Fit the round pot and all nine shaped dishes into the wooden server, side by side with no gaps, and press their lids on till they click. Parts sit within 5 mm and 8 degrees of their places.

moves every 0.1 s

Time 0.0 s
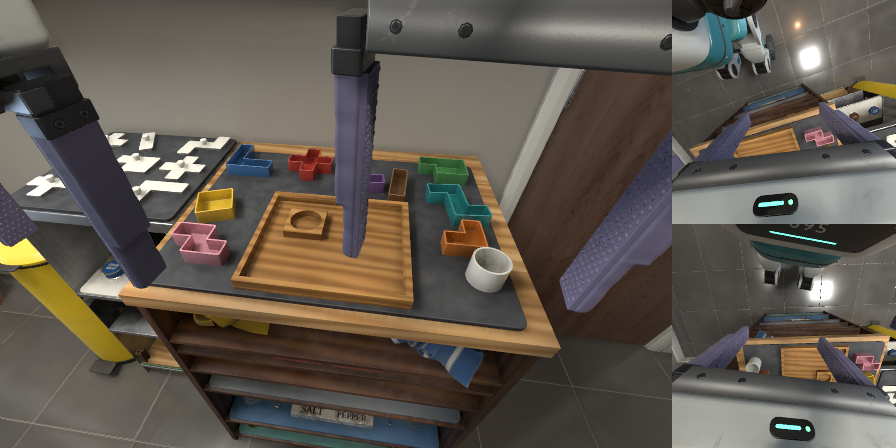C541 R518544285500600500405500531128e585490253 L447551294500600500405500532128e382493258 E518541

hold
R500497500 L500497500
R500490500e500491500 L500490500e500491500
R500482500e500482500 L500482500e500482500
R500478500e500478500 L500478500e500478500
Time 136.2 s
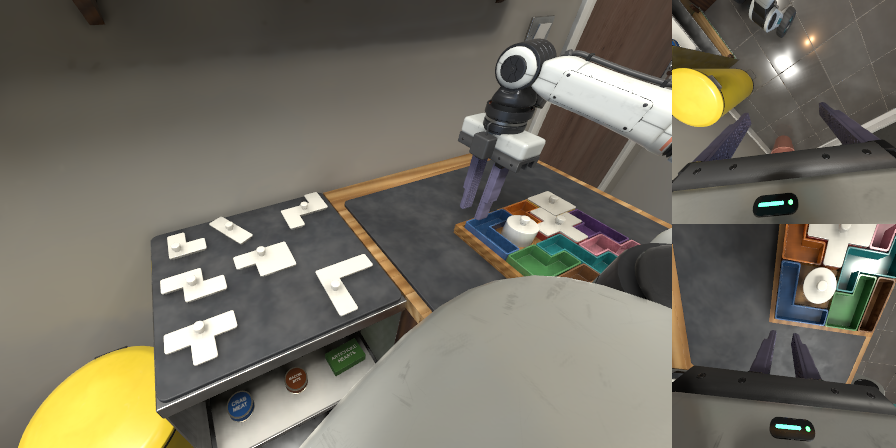C540 R565599374501600501543500410029e608544314 L382595195500600500501500400128e413516128 E452540

R448500495
R448500495
R449500495
R449500495
R448500495
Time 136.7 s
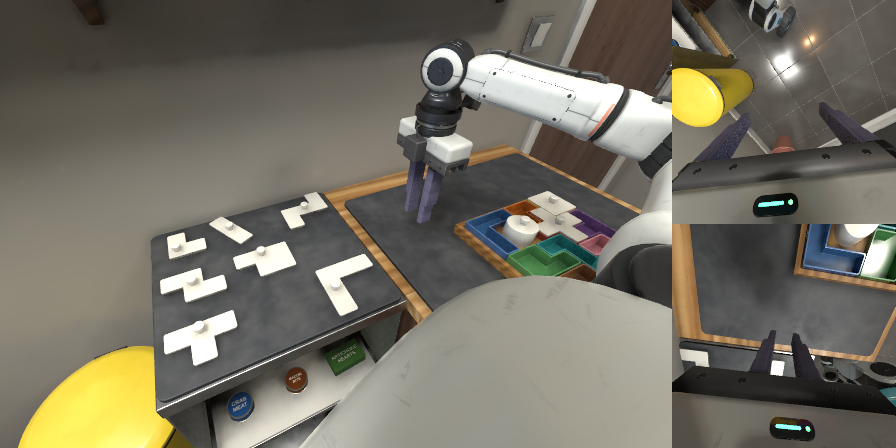C540 R536599371501600500543500410029e596543328 L382595195500600500501500400128e413516128 E452540

R448500495
R449500495
R449500495
R449500495e462497520
R448500495e460496518
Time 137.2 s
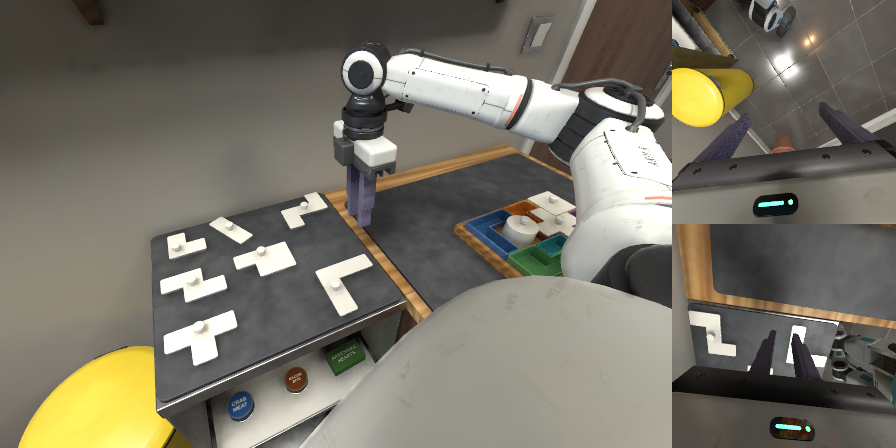C540 R504600368501600500543500410029e571542343 L382596195500600500501500400128e413516128 E452540

R448500495e458497516
R448500495e457496513
R449501495e457496510
R449503495e456499507
R450508495
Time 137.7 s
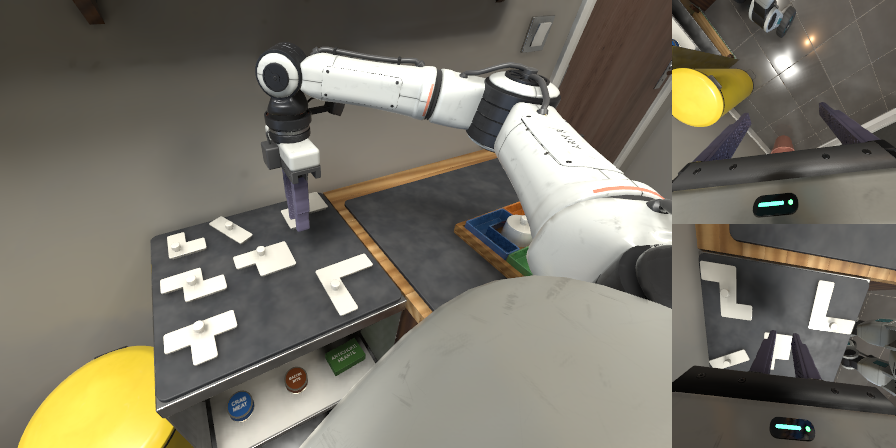C540 R478600365501600500543500410029e551540348 L382595195500600500501500400128e413516128 E452540

R453516496
R459523496
R474523498
R489519500
R497511500
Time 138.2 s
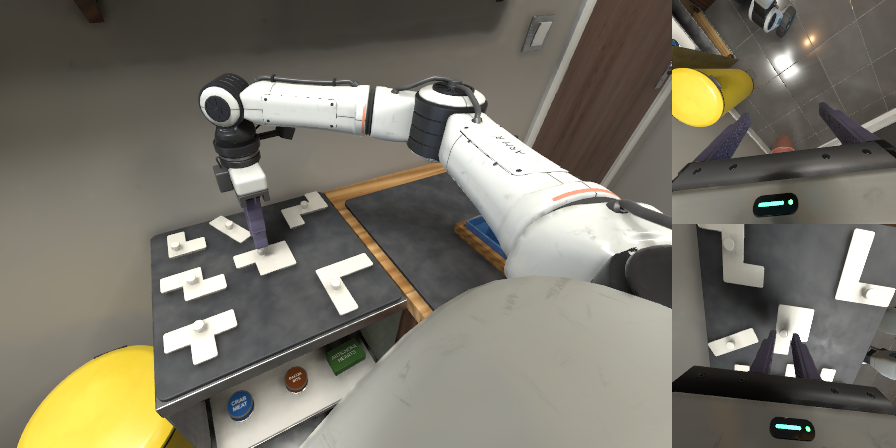C540 R460610363501600500543500410029e533544348 L382595195500600500501500400128e414515128 E452540

hold
hold
hold
hold
R500505500
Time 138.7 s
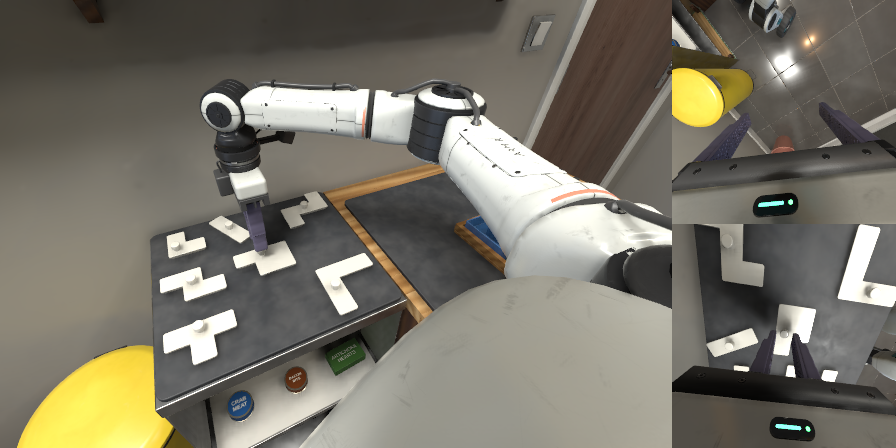C540 R460611363500600500543500410029e534544348 L382595195500600500501500400128e413516128 E452540

R500511500
R500515500
R500516500
R500512500
R500507500500500501500
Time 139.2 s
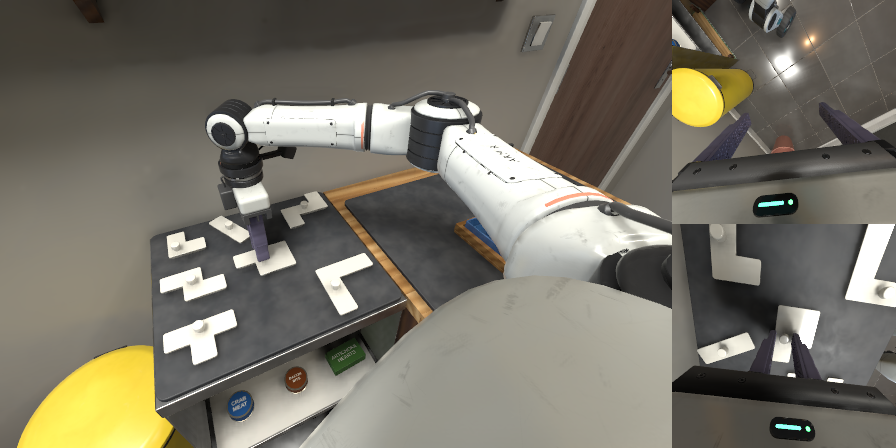C540 R460618363500600500544500410029e533547348 L382595195500600500501500400128e413516128 E452540

R500503500
hold
hold
R500500500500500500471
hold
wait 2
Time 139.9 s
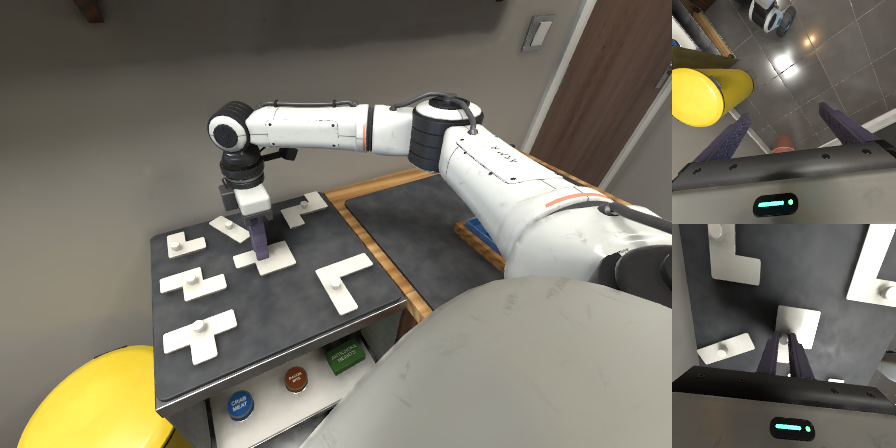C540 R460618363499600500543501410017e534548348 L382595195500600500501500400128e413516128 E452540

hold
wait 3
R501489500
R504477500500502500500
R514467501500509500500
R526464501499516500500e524484501
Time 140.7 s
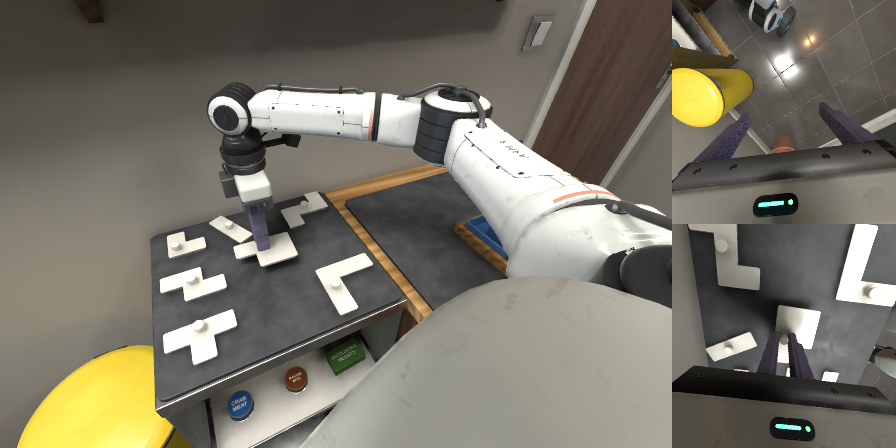C540 R464608364499600501535501406017e541543349 L382595195500600500501500400128e413515128 E452540

R537469501499523500500e533486501
R544478501500528499500e541492498
R548489500499530499500e546496495
R551495500499532500500
R551498500499532500500
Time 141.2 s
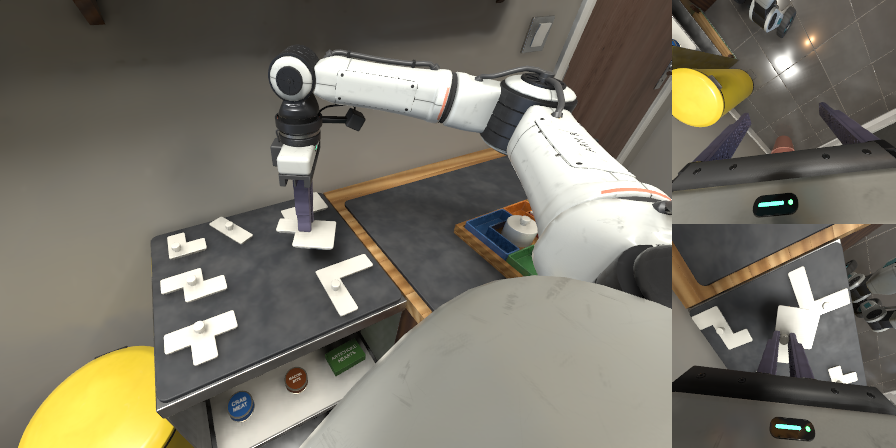C540 R490600364499600501479501402017e566541345 L382596195500600500501500400128e413516128 E452540

R551500499499532499500
R551500498499532499500
R551500497500532499500
R551500496500532499500
R551500496499532500500
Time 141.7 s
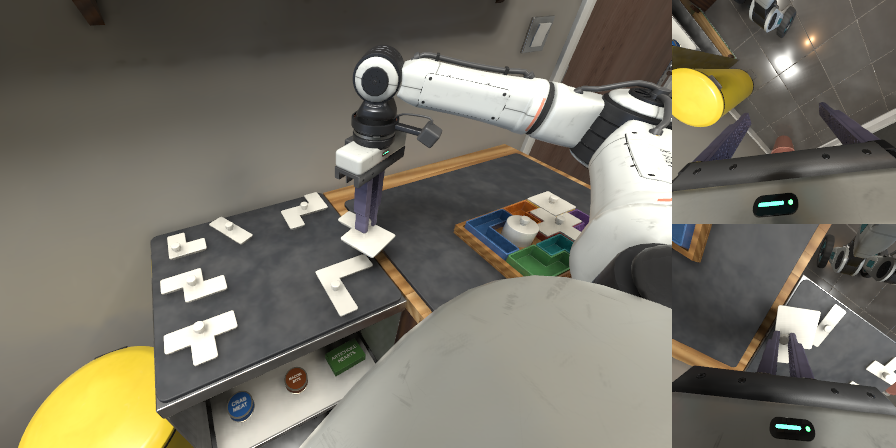C540 R516600363500600502431501428017e586542336 L382596195500600500501500400128e413516128 E452540

R551500496499532500500
R551500495499532499500
R550500494500532499500
R550500494500532500500e531504465
R550500494500532500500e527506462
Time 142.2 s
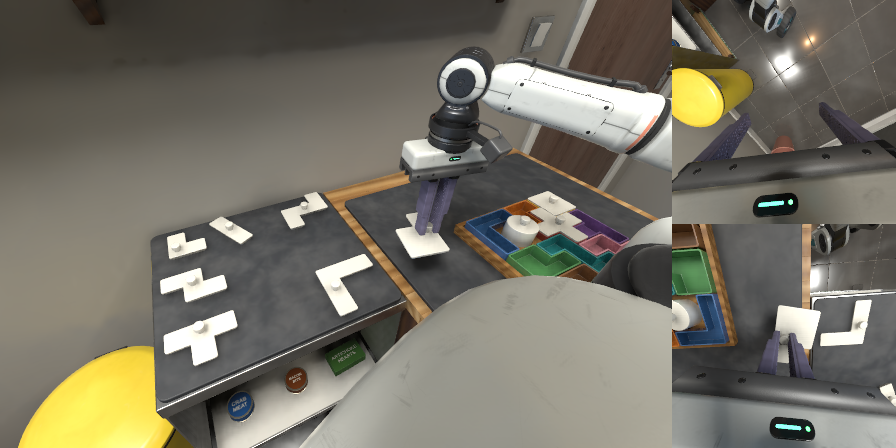C540 R547599360500600501401500489017e608544313 L382595195500600500501500400128e413516128 E452540

R550500493499532500500e523505462
R550499492499532499500e520503464
R550500491500532499500e517503463
R551500491500532499500e515500463
R550500490500533500500e513492463
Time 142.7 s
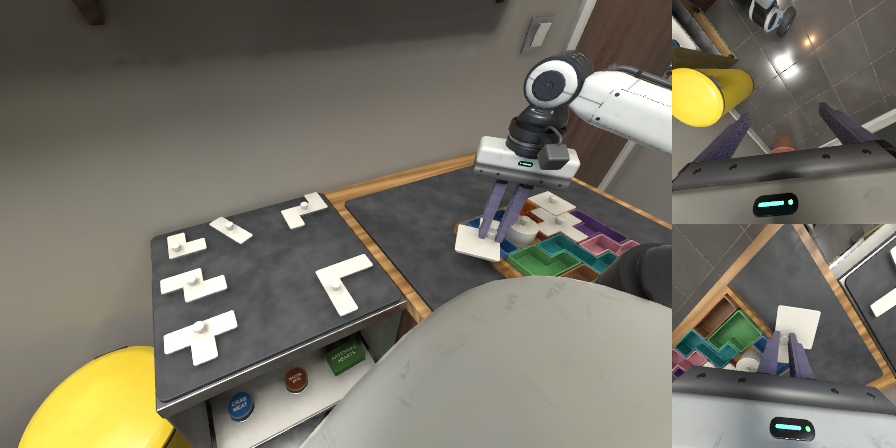C540 R572600356500600501410500544017e616545296 L382595195500600500501500400128e413516128 E452540

R550500490500533500500e509491465
R549501490500533499500
R548504490500532499500
R543508490500529500500
R526513494500518500500
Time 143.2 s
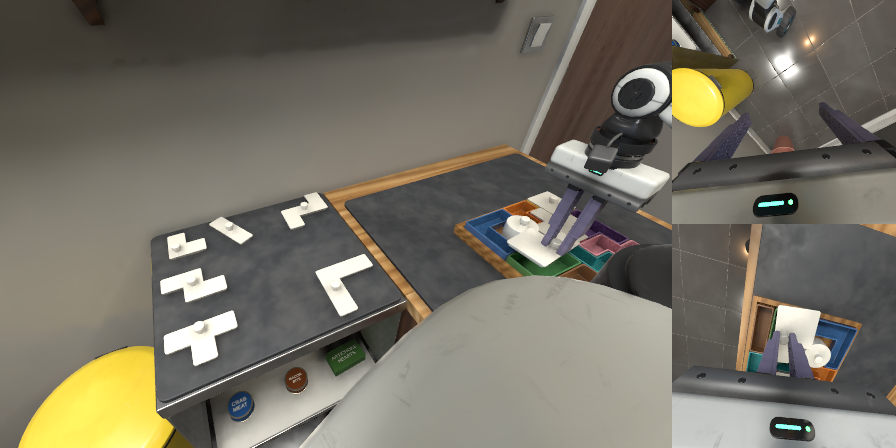C540 R599602350500600500453500588017e620543278 L382596195500600500501500400128e413516128 E452540

R508516498
R500511500
hold
hold
hold
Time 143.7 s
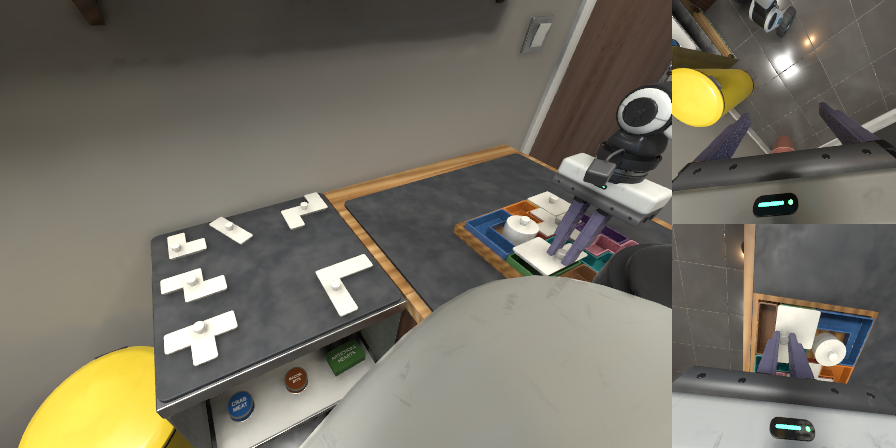C540 R601607349501600500457500590017e620543277 L382596195500600500501500400128e413516128 E452540

R499504501
R500508501e499505503
R500508501
R500506500
R500505500500500500500
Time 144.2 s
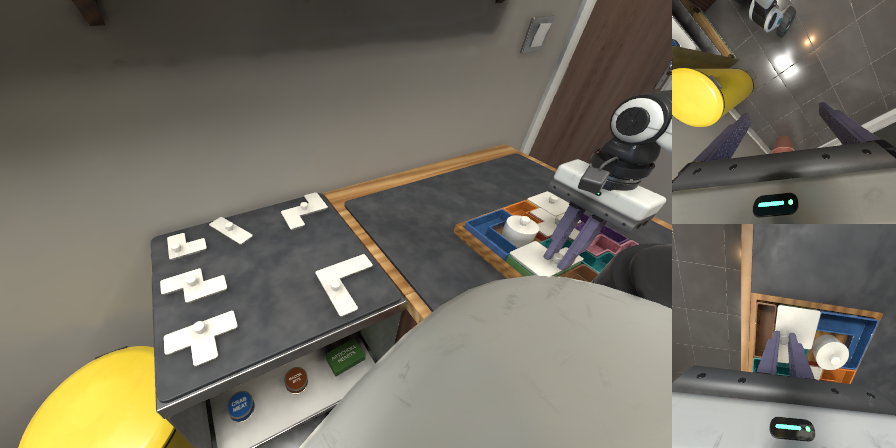C540 R601610349501600500457500590017e620545277 L382596195500600500501500400128e413516128 E452540

R500505500
R499504500
hold
hold
R500507500
R500512500
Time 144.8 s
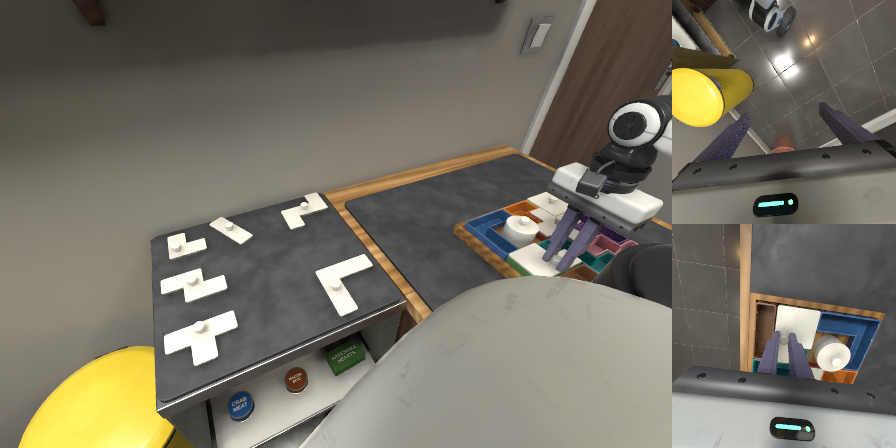C540 R601611350501600500457500590017e620545278 L382596195500600500501500400128e413516128 E452540

R499512500
hold
R499507500
R499502499
R499501499
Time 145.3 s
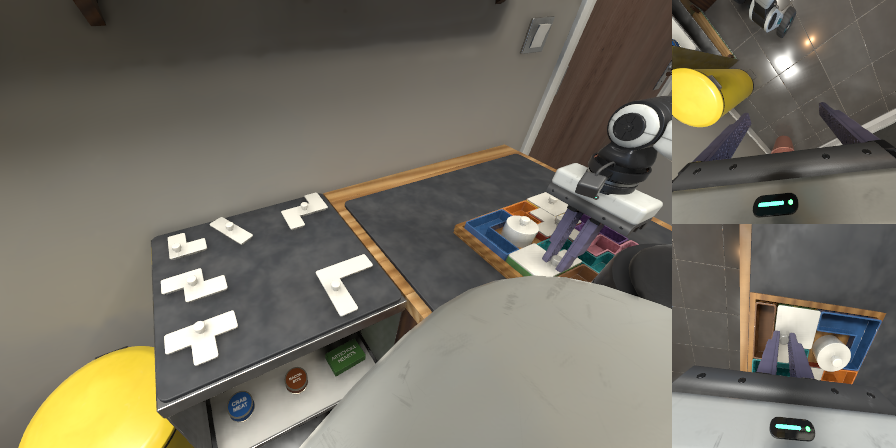C540 R601611350501600501457500590017e620545277 L382596195500600500501500400128e413516128 E452540

hold
hold
R499501500499500501510
hold
hold
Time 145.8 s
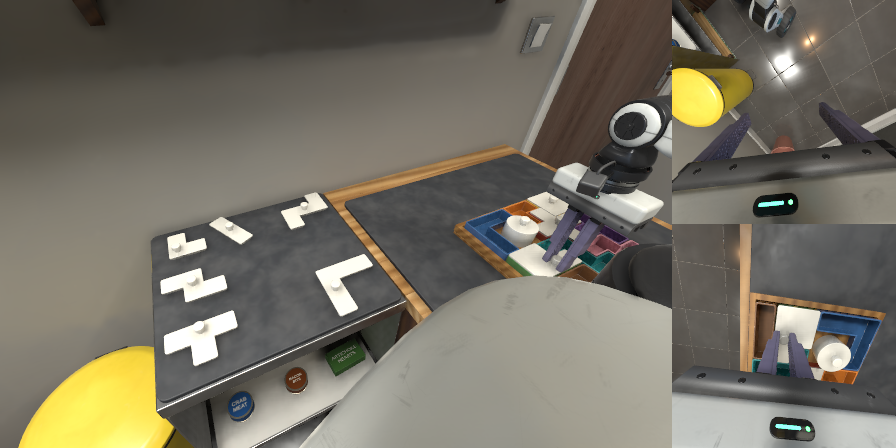C540 R601611350501600500457500590017e620545277 L382596195500600500501500400128e413516128 E452540

hold
hold
hold
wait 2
R500490500500500499503
R496479501
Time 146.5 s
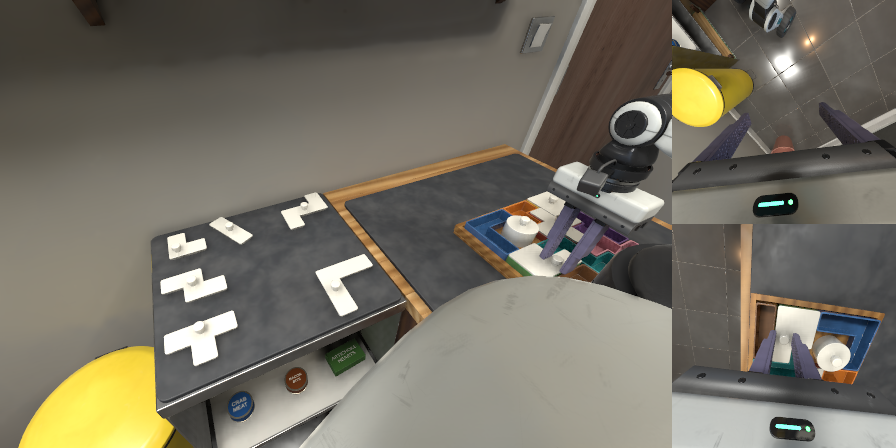C540 R601610350501600500457501590029e620544277 L382596195500600500501500400128e413516128 E452540

R480480505500498500500e499498513
R462487510500497500500e497502525
R452493511500497500500
R449497510500496500500
R449499507500496501500
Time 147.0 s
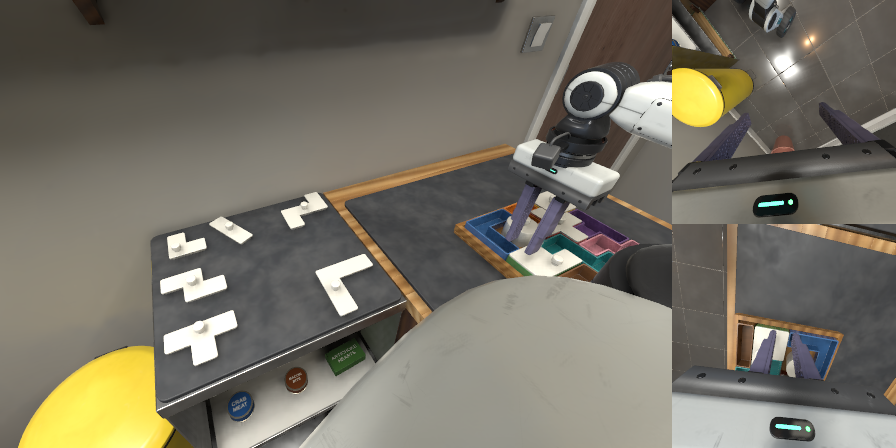C540 R581603354502600500452501588029e618543290 L382595195500600500501500400128e413516128 E452540

R448500505500496501500
R448501503500496501500
R448501501500496501500e485504536
R448500499500496500500
R448499497500496500500
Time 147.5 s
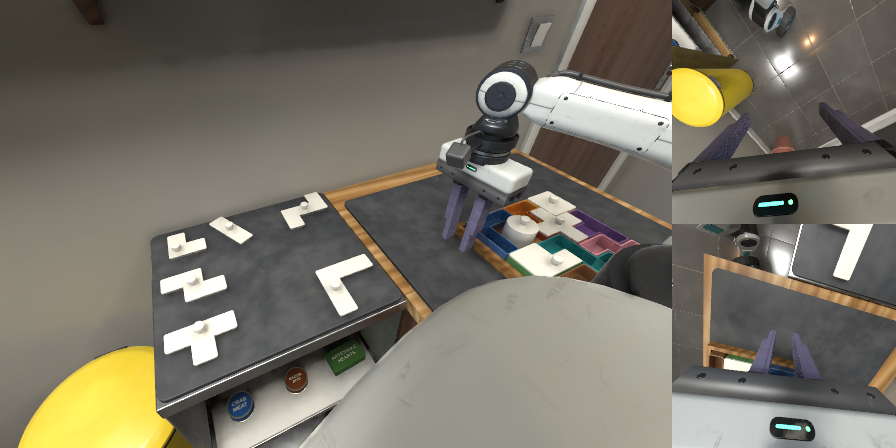C540 R551603355501600500446501584029e610543310 L382595195500600500501500400128e413516128 E452540

R448500494500496501500
R448500492500496501500
R449500490500496501500
R449500489500496501500
R450502486500496501500
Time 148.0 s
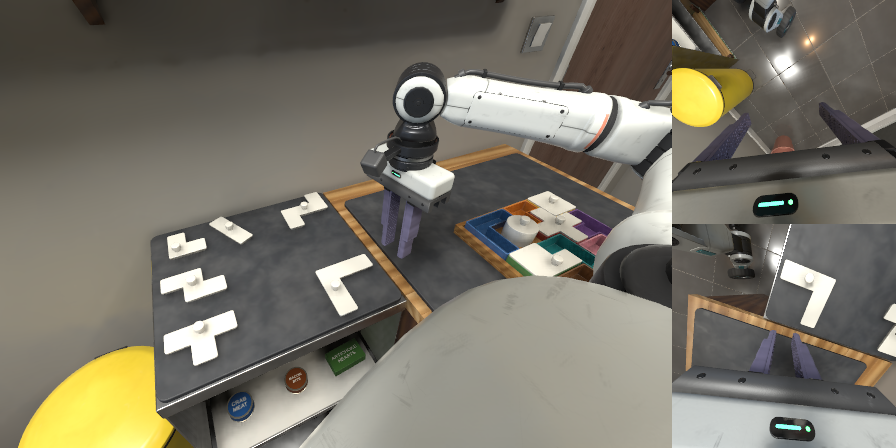C540 R523603351501600500440501580029e594543330 L382595195500600500501500400128e413516128 E452540

R451504484500496501500
R453510483500496501500
R458516484500497501500
R472518488500498501500e476501513
R486516494e488500505
